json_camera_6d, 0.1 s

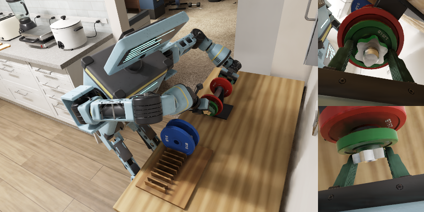R 249 28 1194, 63 34 70, 75 -5 -65, 52. L 376 -127 1355, -51 59 -63, 85 47 -25, 63. Base. Camera 884, -13 -78 -62
{"right": {"position": [0.249, 0.028, 1.194], "rotation": [0.193, -0.938, 0.288, 0.754, -0.046, -0.655], "gripper": 0.052}, "left": {"position": [0.376, -0.127, 1.355], "rotation": [-0.145, 0.659, 0.739, 0.848, 0.467, -0.250], "gripper": 0.063}, "base": [0.000, 0.000, 0.000]}

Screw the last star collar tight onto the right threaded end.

{"right": {"position": [0.249, 0.028, 1.194], "rotation": [0.195, -0.937, 0.289, 0.753, -0.045, -0.656], "gripper": 0.042}, "left": {"position": [0.376, -0.127, 1.355], "rotation": [-0.515, 0.377, 0.770, 0.693, 0.712, 0.115], "gripper": 0.063}, "base": [0.000, 0.000, 0.000]}
